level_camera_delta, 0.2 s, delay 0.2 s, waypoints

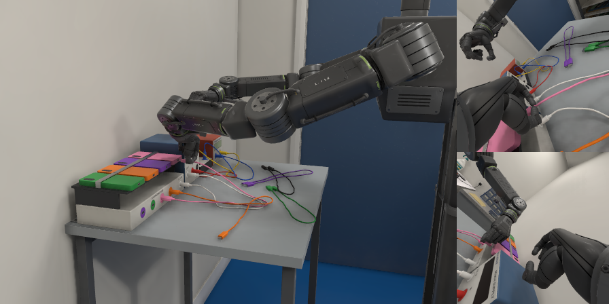R -106 226 1391, -47 77 -43, -38 -61 -69, 7, tips 15 26 90, 15 53 92, 6 36 62, -9 34 55, -18 33 50. L -103 337 1232, -1 99 12, -25 11 -96, 0, tips 15 -31 90, 16 -45 92, 5 -37 57, -8 -35 50, -18 -34 46. Base. Camera 1255, 0 24 97, 100 -1 0

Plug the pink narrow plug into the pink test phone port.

R500500500500500501501t500500500i500501500m500500500r500500500l500500500 L493499502500499499501t501496499i500503498m500500500r500499499l500500500 B500501500
